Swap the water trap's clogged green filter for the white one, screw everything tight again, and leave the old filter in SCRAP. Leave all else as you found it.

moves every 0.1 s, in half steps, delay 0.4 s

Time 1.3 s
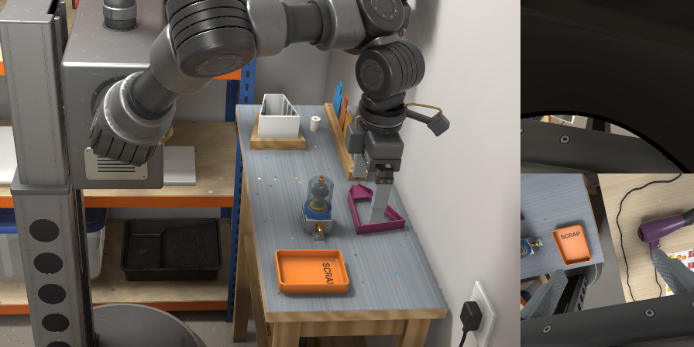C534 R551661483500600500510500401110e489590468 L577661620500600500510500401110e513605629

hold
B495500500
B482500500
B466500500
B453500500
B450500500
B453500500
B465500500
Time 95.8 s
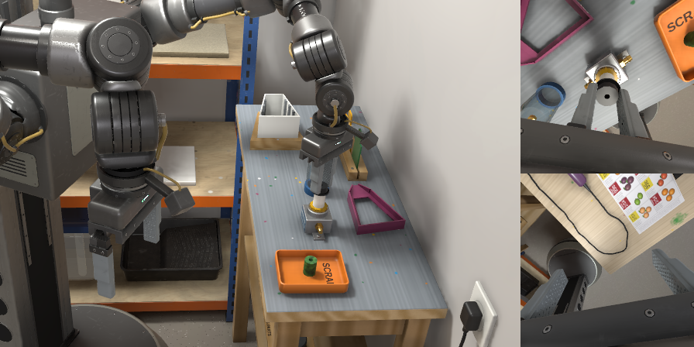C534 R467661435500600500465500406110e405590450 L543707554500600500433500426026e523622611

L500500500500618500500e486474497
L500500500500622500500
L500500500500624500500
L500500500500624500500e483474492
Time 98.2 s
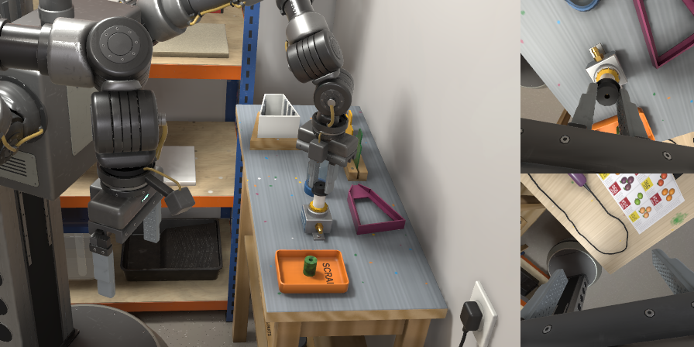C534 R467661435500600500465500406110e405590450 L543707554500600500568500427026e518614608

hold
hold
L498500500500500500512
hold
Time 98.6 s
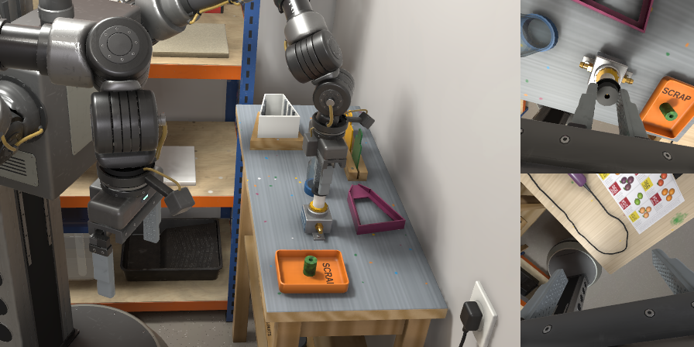C534 R467661435500600500465500406110e405590450 L543707554500600500520500402026e516611607

hold
hold
L502500500500492500500
L502500500500450500500
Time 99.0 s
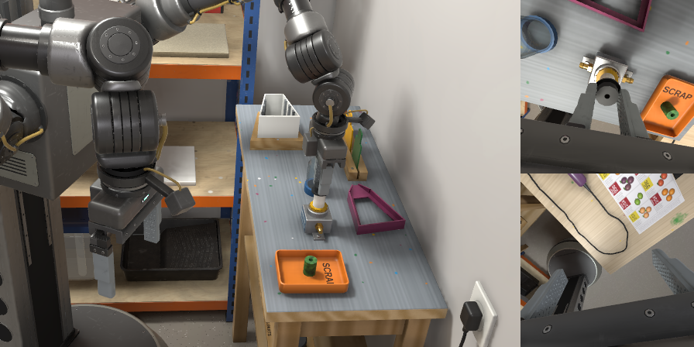C534 R467661435500600500465500406110e405590450 L543707554500600500520500402038e516611607

L500500500500406500500
L500500502500382500500
L500500502500376500500
L500500500500376500500
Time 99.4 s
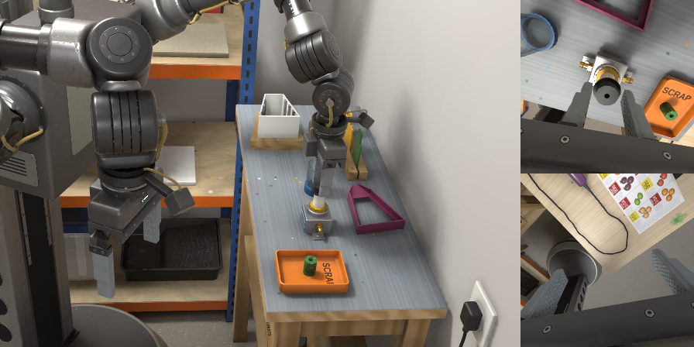C534 R467661435500600500465500406110e405590450 L543707554500600500533500405038e516612607

L500500500498378500500
L500500500500376500500
L500500500500376500500e510520505
L500502500500376500500e506512503
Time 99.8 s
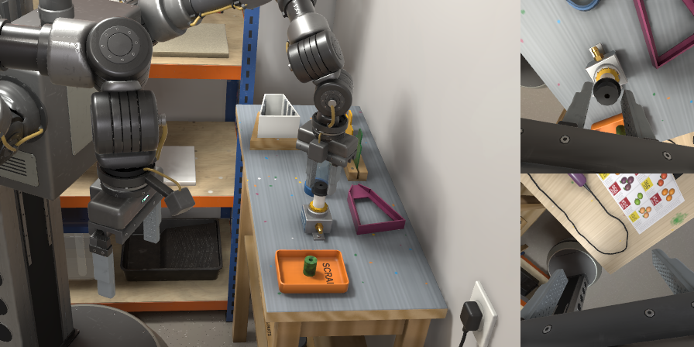C534 R467661435500600500465500406110e405590450 L543707554500600500593500464038e520618609

L500500502500378500500e500500502
L500500500500378500500e500500500
L498500500500378500500e500500500
L500500500500376500500e500500500
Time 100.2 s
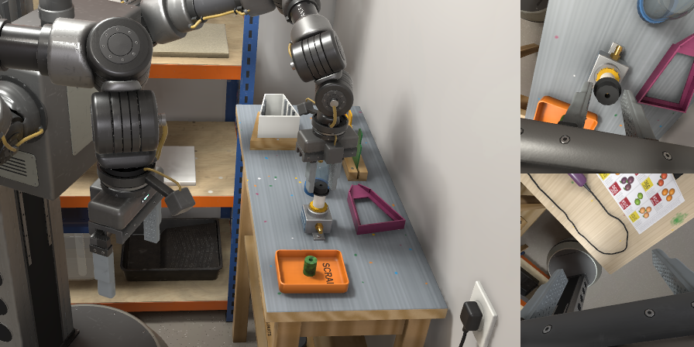C534 R467661435500600500465500406110e405590450 L543707554500600500586500550038e522622611

L500500502500378500500e500500500
L500500500500376500500e498496500
L500500500500376500500e498498500
L500498500500376500500e498498500
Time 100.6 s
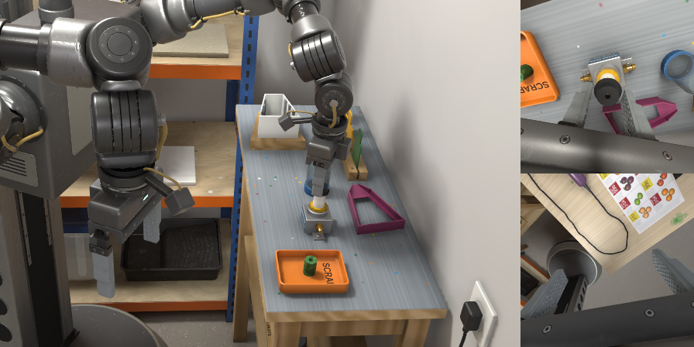C534 R467661435500600500465500406110e405590450 L543707554500600500516500599038e522622611

L500498500500376500500e500500502
L500500500500376500500e502502500
L500502500500376502500e500500500
L500500500500378502500e500500500
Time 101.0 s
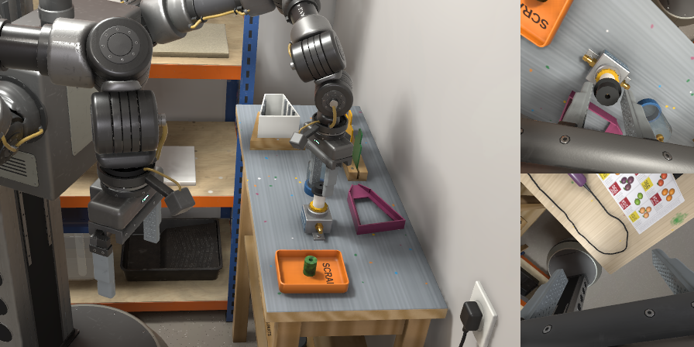C534 R467661435500600500465500406110e405590450 L543707554500600500433500574038e522622611

L500498500500378500500e498498498
L498500500500376500500e500500502
L498500502500384500478e500500502
L500500502500426500500
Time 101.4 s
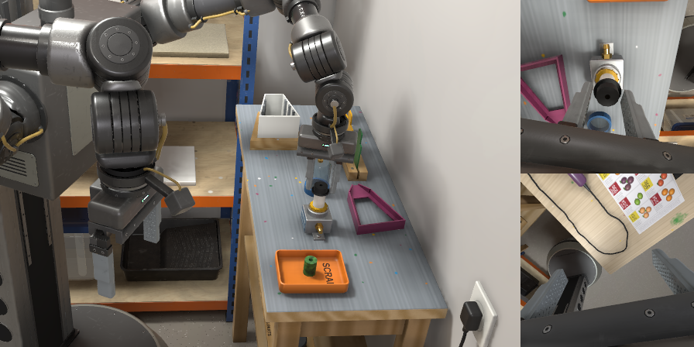C534 R467661435500600500465500406110e405590450 L543707554500600500400500495038e522622611

hold
hold
L500500500500508500500
L500500500500550500500
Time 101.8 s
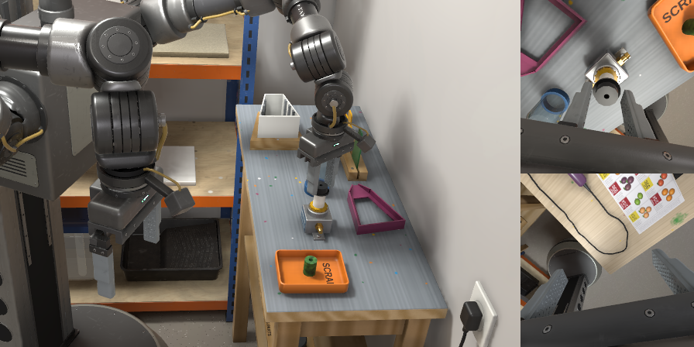C534 R467661435500600500465500406110e405590450 L543707554500600500431500427027e522622611

L500500500500594500500e488478495
L500500500500616500500
L500500500500622500500
L500500500500624500500e483474490
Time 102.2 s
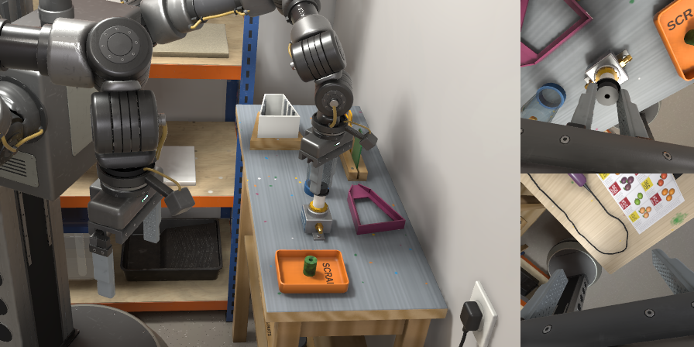C534 R467661435500600500465500406110e405590450 L543707554500600500423500436027e522621611

L500500500500624500500
L500500500500622500500e490486495
L500500500500622500500e500500500
L500500500500624500500e502504500
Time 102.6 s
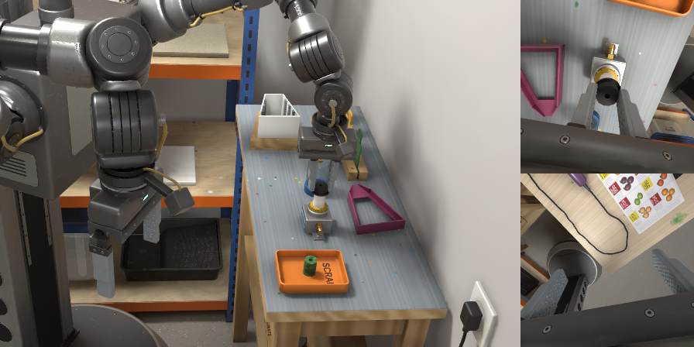C534 R467661435500600500465500406110e405590450 L543707554500600500402500518027e519616609

L500500500500624500500
L500500500500624500500e498498500
L500500500500624500500e502502502
L500500500498624500500e502502502
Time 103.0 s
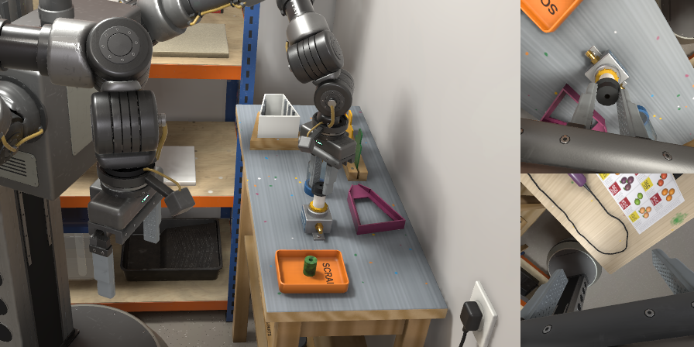C534 R467661435500600500465500406110e405590450 L543707554500600500452500587027e518615609

L500500500498622500500e502502502
L500500500500624500500e502502502
L500500500500622500500e500498500
L500500500498624500500e500498500
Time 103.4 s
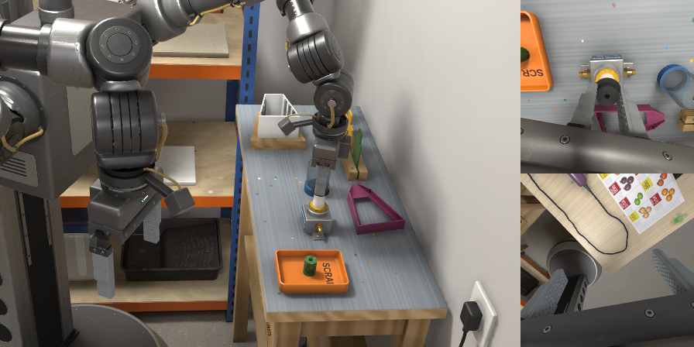C534 R467661435500600500465500406110e405590450 L543707554500600500538500593027e518614608

L500500500498624500500e500498502
L500500500500622500500e500500500
L500500500500624500500e502504500
L500500500500622500500e502504500
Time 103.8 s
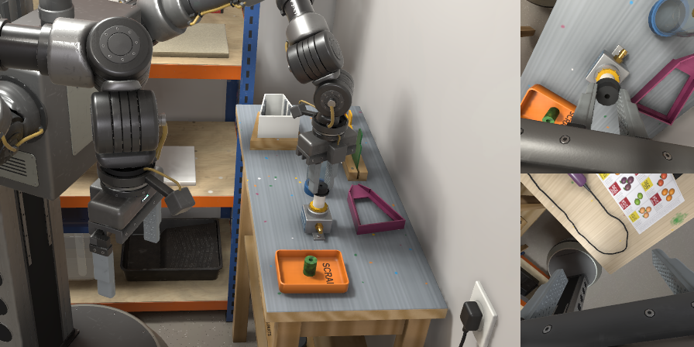C534 R467661435500600500465500406110e405590450 L543707554500600500596500529027e518614608

L500500500500622500500e498498500
L500500500500622500500
L500500500500616500500
L500500500500576500500
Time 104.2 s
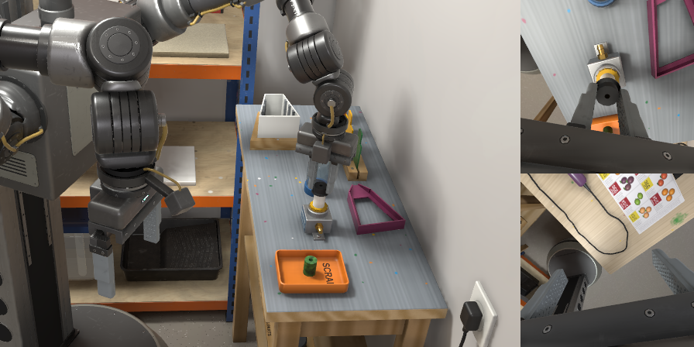C534 R467661435500600500465500406110e405590450 L543707554500600500583500444027e518614608

hold
hold
L500500500500500500500
hold
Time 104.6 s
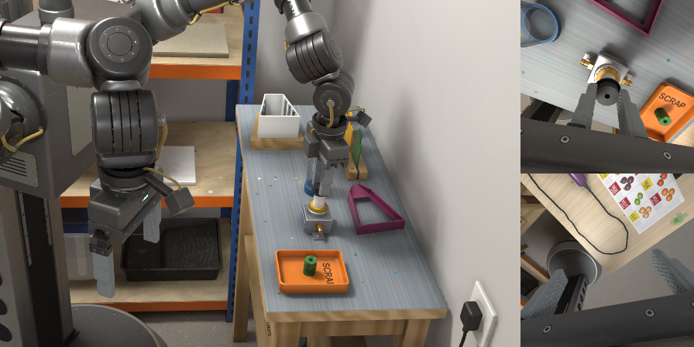C534 R467661435500600500465500406110e405590450 L543707554500600500522500402027e516612607

L500500500500500500511
hold
hold
hold
L500500500500492500500
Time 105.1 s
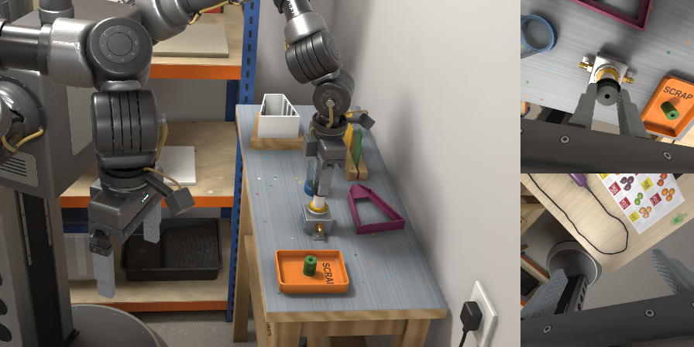C534 R467661435500600500465500406110e405590450 L543707554500600500520500402029e516611607

L500500500500450500500
L500500500500406500500
L500500500500382500500
L500500502500378500500
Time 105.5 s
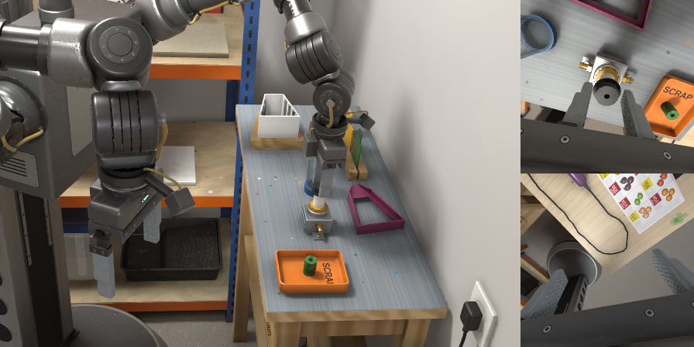C534 R467661435500600500465500406110e405590450 L543707554500600500522500402038e516612607

L500500500500378500500
L500500500500378500500
L500500500500378500500
L500500500500376500500
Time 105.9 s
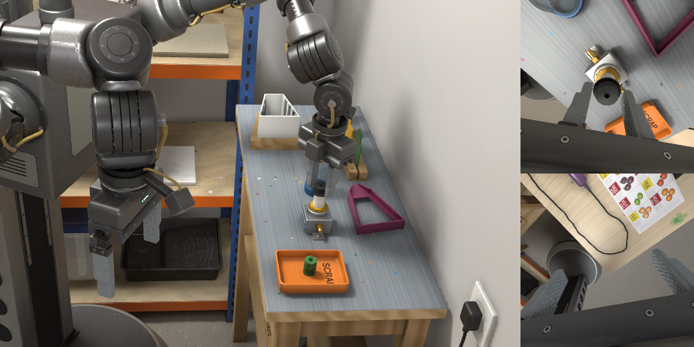C534 R467661435500600500465500406110e405590450 L543707554500600500583500445038e519616609

L500500500500376500500e504508502
L500500500500376500500e500498500
L500498502500378500500e498494500
L498500500500376500500e500498500
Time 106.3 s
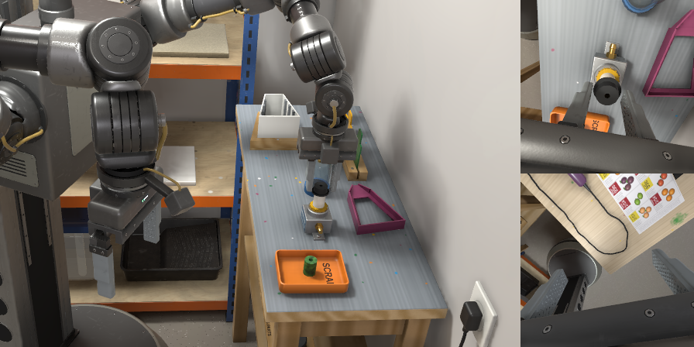C534 R467661435500600500465500406110e405590450 L543707554500600500596500530038e522622611

L500500500500376500500e500502498
L500500500500378500500e500502498
L500500500500378500500e500502500
L500500500500376500500e500500500
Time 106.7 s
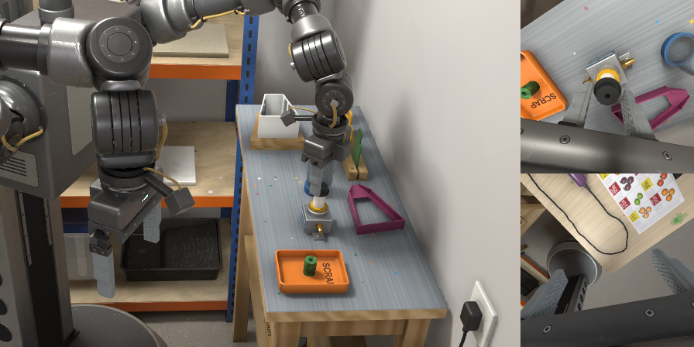C534 R467661435500600500465500406110e405590450 L543707554500600500536500593038e522621611

L500500502500376500500e500500500
L500500502500376502500e500500500
L500500500500376502500e498498500
L500500500500376500500e500500500
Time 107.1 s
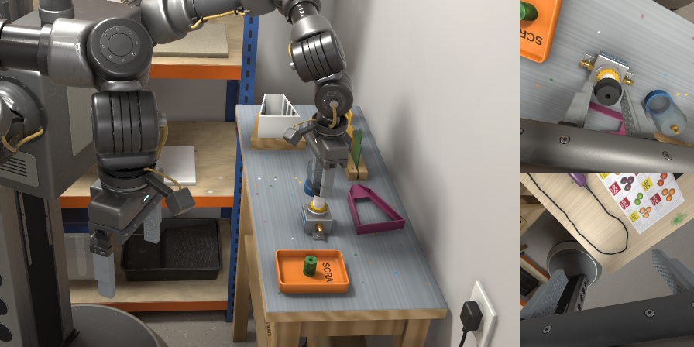C534 R467661435500600500465500406110e405590450 L543707554500600500441500581038e522622611

L498500500500376500500e500500500
L498500500500386500478
L500500500500426500500
hold
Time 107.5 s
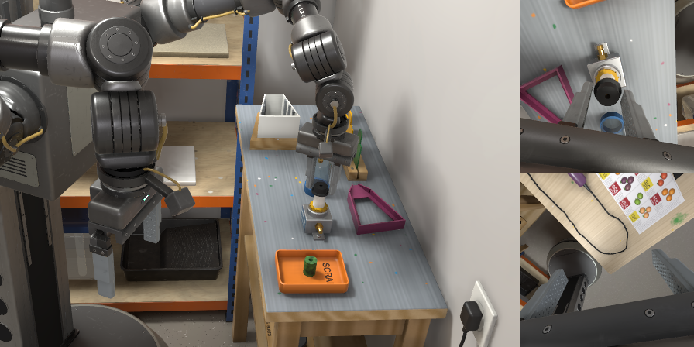C534 R467661435500600500465500406110e405590450 L543707554500600500401500516038e522622611

hold
L500500502500508500500
L500500502500550500500e492484497
L500500502500594500500
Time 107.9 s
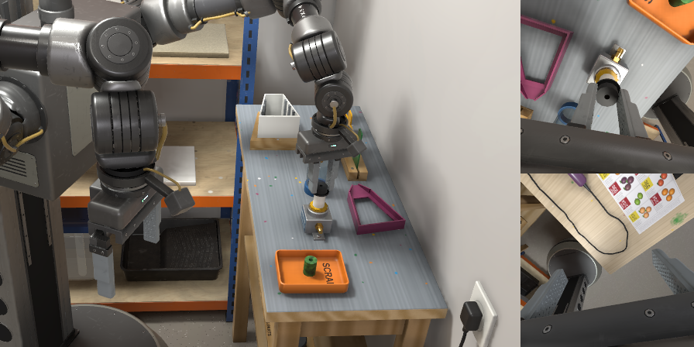C534 R467661435500600500465500406110e405590450 L543707554500600500407500462026e523623611

L500500502500618500500
L500500502500622500500
L500500500500624500500e481470488
L500500500500624498500
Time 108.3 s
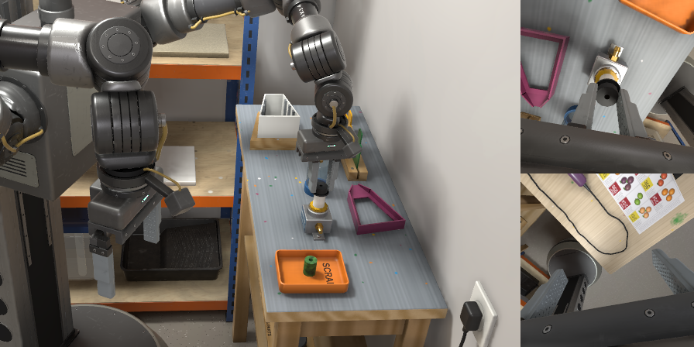C534 R467661435500600500465500406110e405590450 L543707554500600499400500495026e522621611

L500500500500624498500e487482491
L502500500500624498500
L502500500500624500500e498496498
L502500500500622498500e502502500
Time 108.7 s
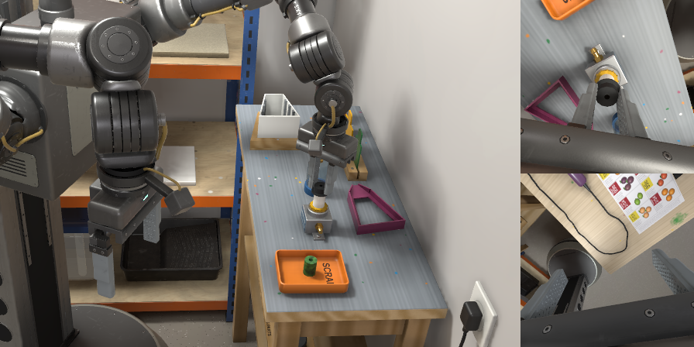C534 R467661435500600500465500406110e405590450 L543707554500600499433500575026e519615609

L502500500500622498500e502502500
L502500500500622500500e500500500
L502500498500624500500e502504500
L502500498500622500500
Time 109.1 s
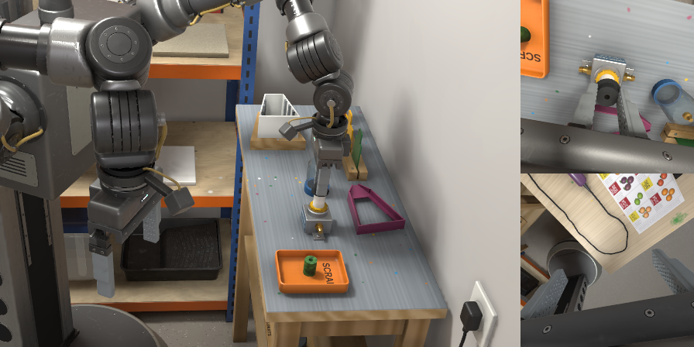C534 R467661435500600500465500406110e405590450 L543708554500600500516500599026e518614609

L500500498498624500500e498498500
L500500498498624500500e502502502
L500500498500624500500e502502502
L500500498500622500500e500500500
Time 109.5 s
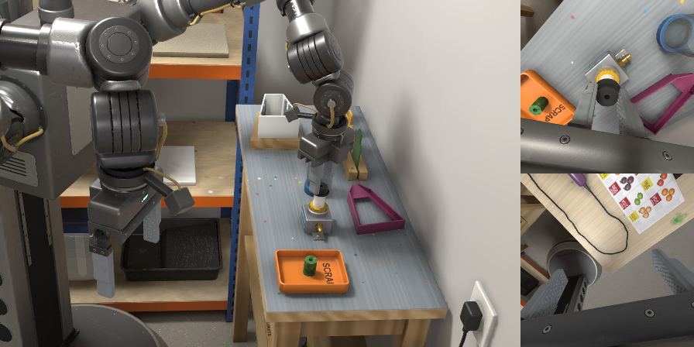C534 R467661435500600500465500406110e405590450 L543708554500600500587500549026e518614608

L500500498498622500500e502502502
L500500498498624500500
L498500498500624500500
L498500498500614498500
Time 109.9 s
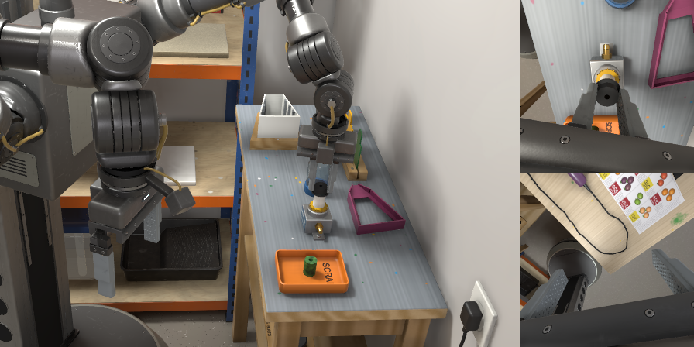C534 R467661435500600500465500406110e405590450 L543708554500600500593500464026e518614608

L498500498500576500500
hold
hold
hold
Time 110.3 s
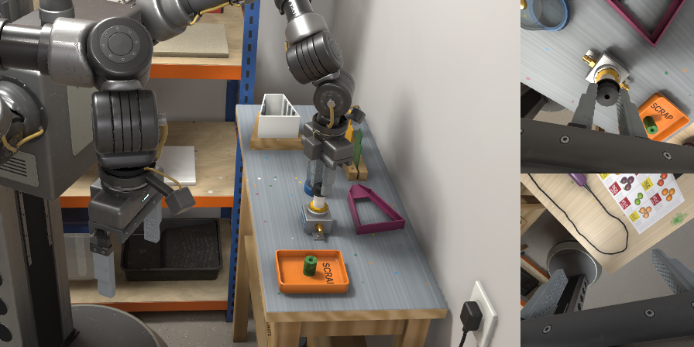C534 R467661435500600500465500406110e405590450 L543708554500600500532500405026e515611607

L498500500500500500512
hold
hold
hold
L500500500500490500500
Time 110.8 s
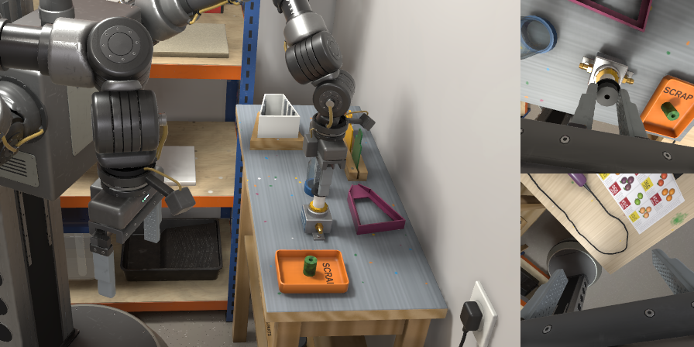C534 R467661435500600500465500406110e405590450 L543708554500600500519500402026e515611606

L500500500500450500500
L500500500500404500500
L500500502500382500500
L502500502500378500500
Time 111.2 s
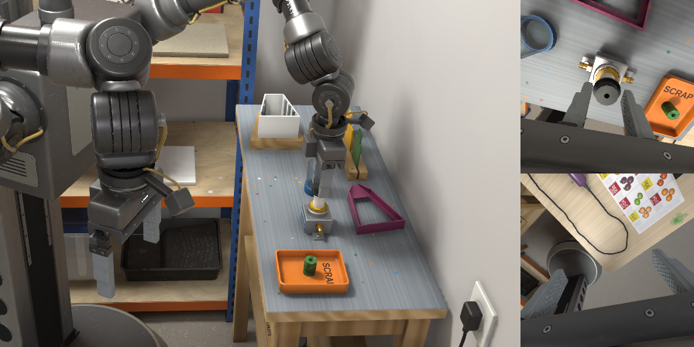C534 R467661435500600500465500406110e405590450 L543708554500600500521500402038e515611606

L502500500500378500500
L500500500500378500500
L498500500500378500500
L500500500500378500500
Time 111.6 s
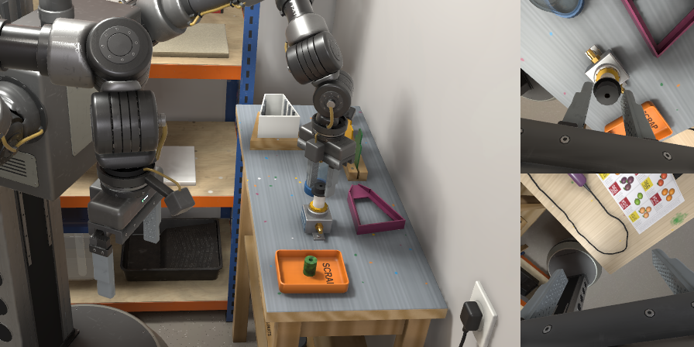C534 R467661435500600500465500406110e405590450 L543708554500600500583500445038e519615609

L500500500500378500500e508514505
L500500500500376500500
L500498500500376500500e500500500
L500500500500376500500e498496500
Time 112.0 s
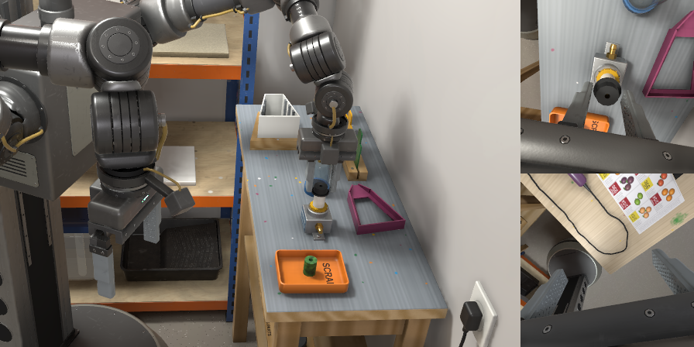C534 R467661435500600500465500406110e405590450 L543708554500600500596500529038e522621610

L500500502500376500500e498494500
L498500502500378500500e500498500
L500500500500376500500e502502500
L500500500500378500500e500500498
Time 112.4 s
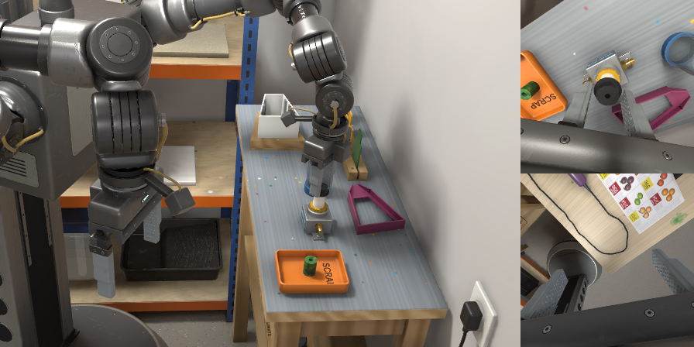C534 R467661435500600500465500406110e405590450 L543708554500600500536500593038e522622611

L500500500500376500500e500502500
L498498500500376500500e498498500
L500500500500378502500e500500500
L500500500500378502500e500500500
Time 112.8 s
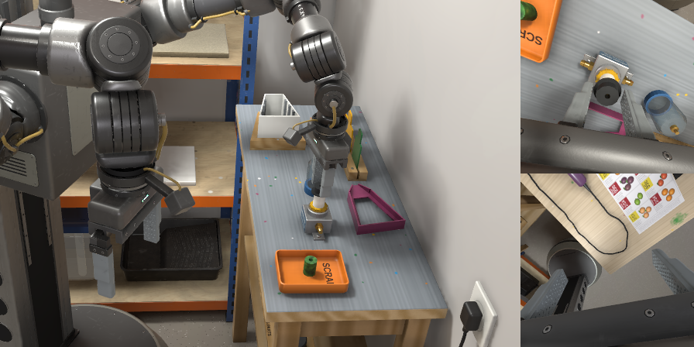C534 R467661435500600500465500406110e405590450 L543708554500600500451500587038e523622611

L500500500500376500500e500500500
L500500500500386500478e500502500
L500500500500426500500
L500500502500472500500
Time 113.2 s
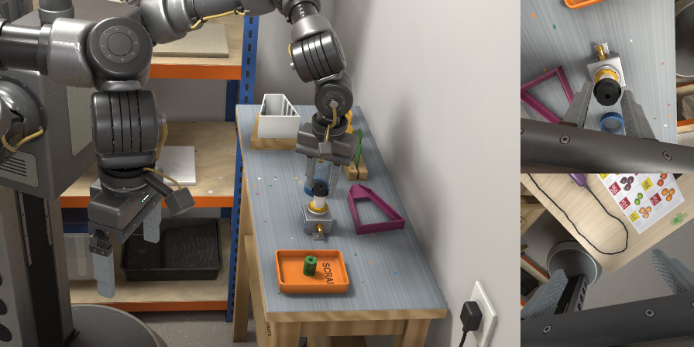C534 R467661435500600500465500406110e405590450 L543708554500600500401500516038e523622611

L500498502500494500500
L500498502500508500500
L500500500500548500500
L500500500500590500500
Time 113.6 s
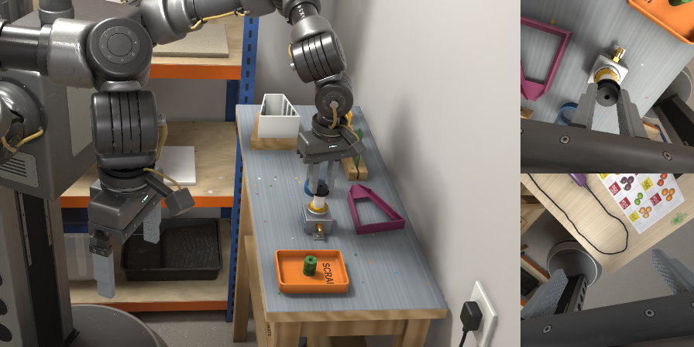C534 R467661435500600500465500406110e405590450 L543708554500600500407500462026e523623611

L500500500500614500500e487474493
L500500500500618500500
L500500500500618500500
L500500500500618500500
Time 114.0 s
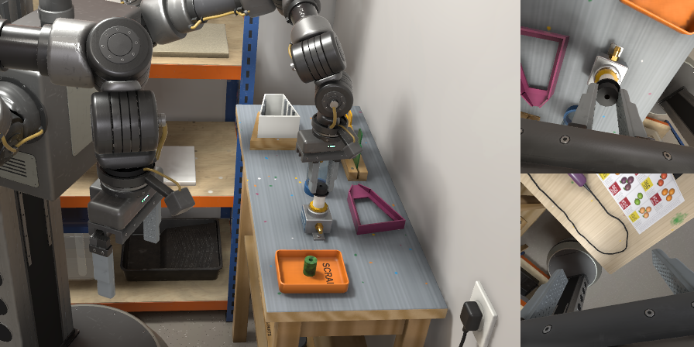C534 R467661435500600500465500406110e405590450 L543708554500600500400500494025e522621611

L500500500500618500500
L500500500500618500500e490486495
L502500500500618498500e496496500
L502500500500616498500e502502502
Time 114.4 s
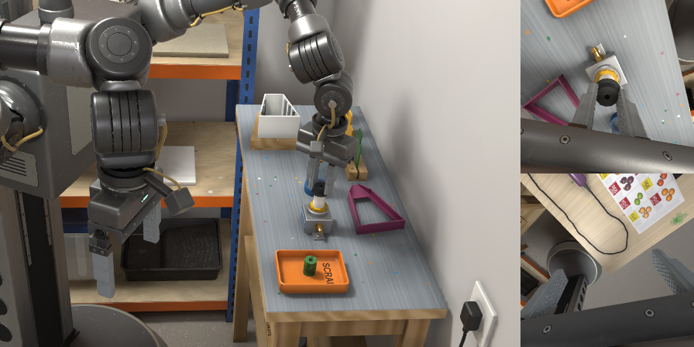C534 R467661435500600500465500406110e405590450 L543708554500600500430500571025e519616609

L502500500500616500500
L502500500500620500500e500500500
L502500498500618500500e502504502
L500500498500618500500e500500502
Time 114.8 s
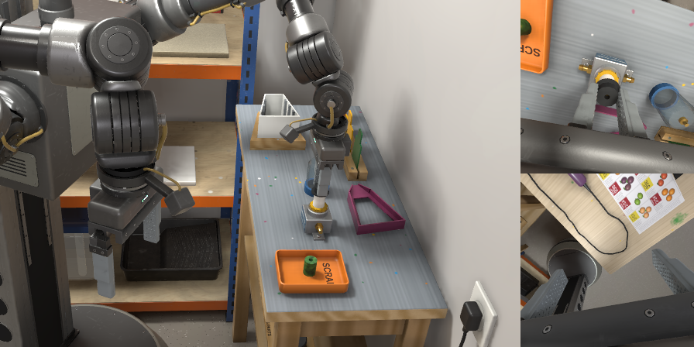C534 R467661435500600500465500406110e405590450 L543708554500600500507500600025e518615608

L500500498498618500500e500498502
L500500498498618500500e500498502
L500500498498616500500e500500502
L500500498498616500500e502502502
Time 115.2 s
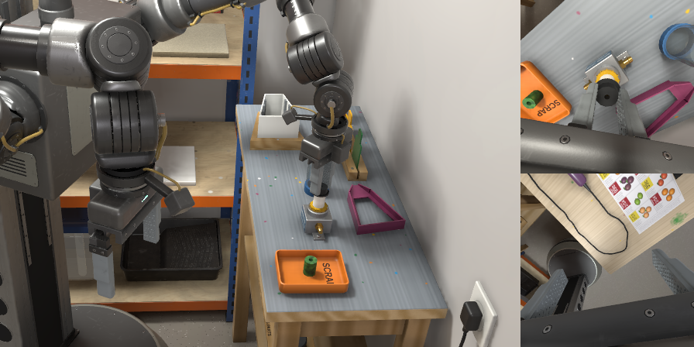C534 R467661435500600500465500406110e405590450 L543708554500600500586500551025e518615608

L500500498498604500500e502500502
L500498498500586500500
L500498498500568500500e502502502
L500498498500556500500
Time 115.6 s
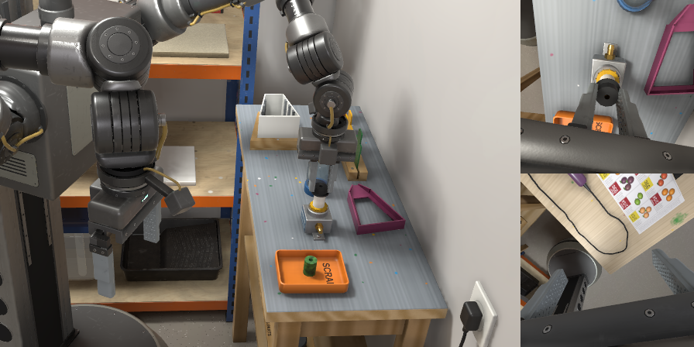C534 R467661435500600500465500406110e405590450 L543708554500600500598500481025e518614608

L500498498498552500500
L500500500500484500500
hold
hold
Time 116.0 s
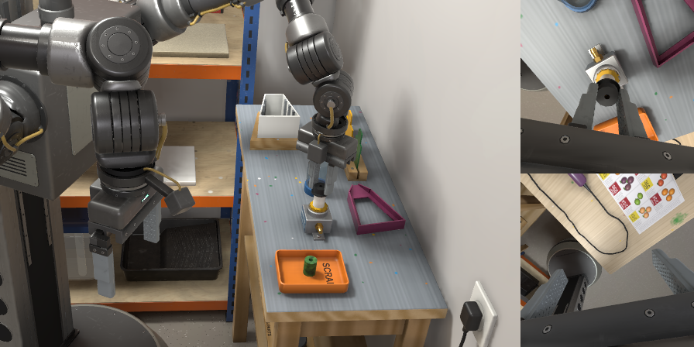C534 R467661435500600500465500406110e405590450 L543708554500600500575500434025e518614608

hold
hold
L500500500500504500500
L500500500500510500500
